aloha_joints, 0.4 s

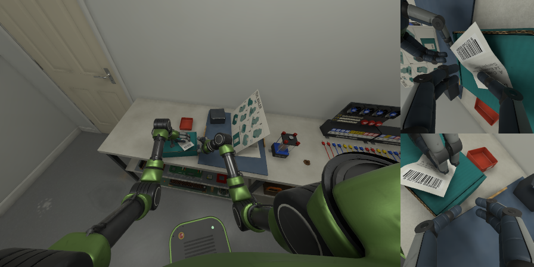R joints 0 3 102 39 -91 35, 595 -121 90, 71 21 -68, 57 -73 37, 25, tips 0 -19 144, 12 23 146, -12 23 146. L joints -15 27 75 4 -91 -84, 633 -31 107, 3 -72 -69, 25 67 -70, 33, tips 0 27 146, 12 -23 147, -12 -23 147. Torso joints 644. Base. Head -12 52. Camera 100 -16 844, 61 -13 -79, -21 -98 0
[-0.254, 0.477, 1.314, 0.071, -1.583, -1.470, 0.26, 0.000, 0.027, 0.146, 0.012, -0.023, 0.147, -0.012, -0.023, 0.147, -0.004, 0.056, 1.776, 0.679, -1.596, 0.610, 0.20, 0.000, -0.019, 0.144, 0.012, 0.023, 0.146, -0.012, 0.023, 0.146, 0.644, 0.000, 0.000, 0.000, -0.208, 0.906]

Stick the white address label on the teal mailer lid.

[-0.205, 0.619, 1.053, 0.096, -1.473, -1.526, 0.40, 0.000, 0.044, 0.148, 0.012, -0.023, 0.147, -0.012, -0.023, 0.147, -0.013, 0.054, 1.771, 0.676, -1.590, 0.613, 0.35, 0.000, -0.038, 0.148, 0.012, 0.023, 0.146, -0.012, 0.023, 0.146, 0.643, 0.000, 0.000, 0.000, -0.206, 0.907]
